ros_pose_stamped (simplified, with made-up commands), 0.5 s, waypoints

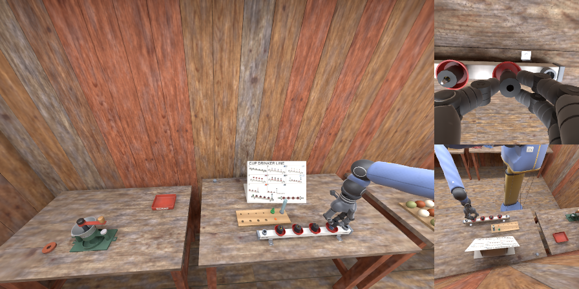R 463 -765 125, -1 -6 -100, -19 -98 6, 21, tips 0 -20 176, 15 24 178, -15 23 178. Base. Camera 141 -33 886, 85 -20 -49, -23 -97 -1
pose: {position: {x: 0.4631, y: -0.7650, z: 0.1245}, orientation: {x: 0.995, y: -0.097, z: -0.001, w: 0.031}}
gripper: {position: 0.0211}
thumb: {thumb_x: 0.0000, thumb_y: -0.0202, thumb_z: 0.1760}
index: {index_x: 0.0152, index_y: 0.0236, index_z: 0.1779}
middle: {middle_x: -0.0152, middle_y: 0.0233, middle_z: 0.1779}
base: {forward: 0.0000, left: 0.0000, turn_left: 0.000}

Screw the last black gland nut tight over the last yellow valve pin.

pose: {position: {x: 0.4631, y: -0.7650, z: 0.1145}, orientation: {x: 0.995, y: -0.097, z: 0.003, w: 0.026}}
gripper: {position: 0.0071}
thumb: {thumb_x: 0.0000, thumb_y: -0.0155, thumb_z: 0.1743}
index: {index_x: 0.0152, index_y: 0.0194, index_z: 0.1767}
middle: {middle_x: -0.0152, middle_y: 0.0194, middle_z: 0.1769}
